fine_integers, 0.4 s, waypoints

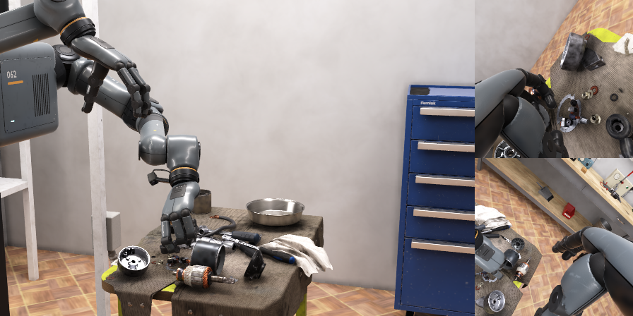R 525 -302 336, 0 0 -100, 100 0 0, 96, tips 17 -13 122, 29 106 124, 6 107 125, -18 107 121. L 619 -197 32, 30 -4 -95, -3 100 -5, 18, tips 17 -22 107, 26 -70 109, 6 -44 75, -13 -40 67. Camera 1057 -1319 477, -27 94 -21, 96 28 0
52545,-30236,33612,-22200,-22223,8,9600,1683,-1267,12194,2905,10594,12350,560,10698,12462,-1797,10677,12109,61894,-19720,3177,-609,28329,-671,1817,1727,-2236,10734,2610,-7029,10908,560,-4376,7456,-1310,-4017,6683

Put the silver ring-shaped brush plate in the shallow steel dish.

52542,-30253,33605,-22202,-22220,11,9600,1682,-1267,12195,2905,10594,12350,560,10697,12462,-1797,10676,12109,62115,-19949,-123,-147,28338,-743,1831,1723,-2215,10734,2562,-6964,10897,560,-4377,7466,-1344,-3999,6719
